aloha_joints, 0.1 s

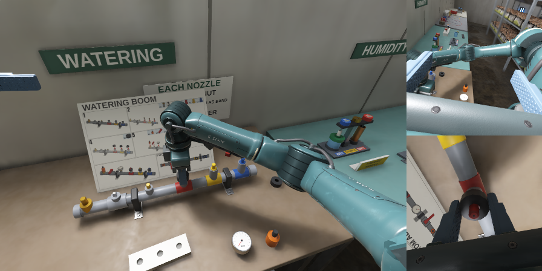R joints 63 17 -63 81 -119 103 153, 508 -74 100, 0 -1 -100, -99 14 0, 37. L joints 42 28 5 116 -59 88 -23, 362 141 449, -8 -99 -7, -100 8 0, 110. Torso joints 457. Base. Camera 113 -24 549, 77 -22 -60, -28 -96 0
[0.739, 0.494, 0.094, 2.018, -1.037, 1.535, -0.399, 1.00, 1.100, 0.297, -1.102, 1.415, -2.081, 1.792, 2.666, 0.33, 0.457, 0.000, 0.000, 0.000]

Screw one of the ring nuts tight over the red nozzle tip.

[0.739, 0.494, 0.094, 2.018, -1.037, 1.535, -0.399, 1.00, 1.098, 0.297, -1.099, 1.415, -2.083, 1.793, 2.683, 0.52, 0.457, 0.000, 0.000, 0.000]
